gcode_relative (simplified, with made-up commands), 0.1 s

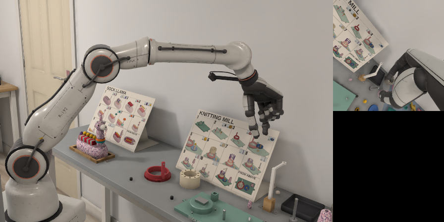R 505 -605 1154, -16 -23 -96, 93 -36 -7, 22, tips 21 36 177, 21 97 178, 9 62 105, -14 57 94, -30 55 84. Base. Camera -669 -732 1552, 89 36 -29, 39 -92 3

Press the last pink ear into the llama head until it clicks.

G91 G1 X-4.0 Y-21.7 Z0.5 A-0.5 B-0.1 C0.2 S22.1
